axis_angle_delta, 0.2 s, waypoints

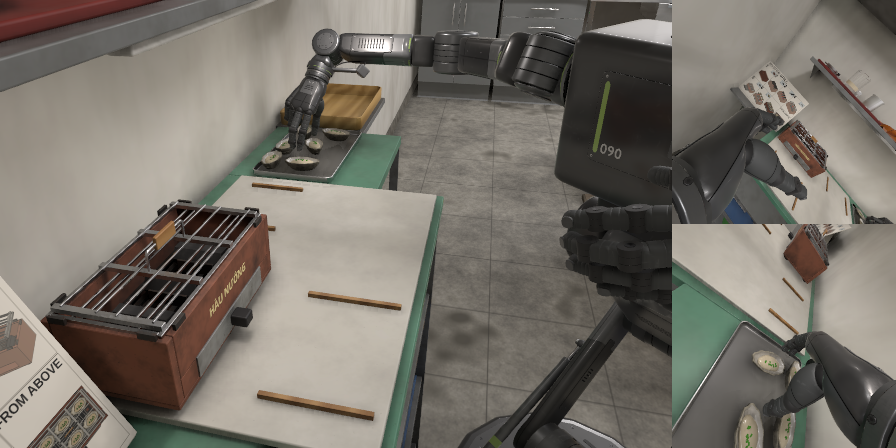R 234 -728 925, 10 -14 -98, 81 59 0, 88, tips 15 -4 125, 24 98 125, 7 98 125, -10 40 66, -22 39 59. L 445 199 1204, 8 -97 -23, -99 -10 7, 96, tips 15 12 123, 21 -106 124, 4 -106 125, -13 -107 122, -28 -104 102. Base. Camera 828 411 1397, -45 -75 -49, -86 52 -1

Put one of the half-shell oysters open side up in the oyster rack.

right position: 0.0 0.0 0.0; rotation: 0.54 -0.16 -0.83 0.1; gripper: 8.8; thumb: 0.0 0.0 0.0; index: 0.0 0.0 0.0; middle: 0.0 0.0 0.0; ring: 0.0 0.0 0.0; little: 0.0 0.0 0.0
left position: 0.0 0.0 0.0; middle: 0.0 0.0 0.0
base: 0.0 0.0 0.0
